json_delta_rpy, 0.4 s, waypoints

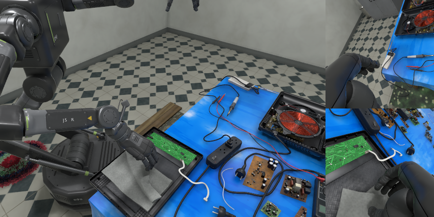R 409 -446 60, 1 5 -100, 93 -37 -1, 31, tips 15 24 125, 21 70 125, 4 70 125, -12 71 122, -27 73 109. L 600 -3 447, -1 0 -100, -100 0 1, 96, tips 15 12 123, 21 -106 124, 4 -106 125, -13 -107 122, -28 -104 102. Camera 428 -914 667, 8 77 -63, 99 -10 0

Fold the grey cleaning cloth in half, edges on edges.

{"right": {"position": {"x": -1.9, "y": -25.6, "z": -7.1}, "rotation": {"roll": 8.2, "pitch": -2.0, "yaw": 14.7}, "thumb": {"thumb_x": 0.1, "thumb_y": 0.1, "thumb_z": 0.1}, "index": {"index_x": -0.3, "index_y": -0.1, "index_z": 0.1}, "middle": {"middle_x": 0.0, "middle_y": -0.3, "middle_z": -0.4}, "ring": {"ring_x": 0.0, "ring_y": 0.2, "ring_z": 0.0}, "little": {"little_x": 0.1, "little_y": 0.4, "little_z": 0.2}}, "left": {"position": {"x": -0.2, "y": 0.1, "z": 0.2}}}
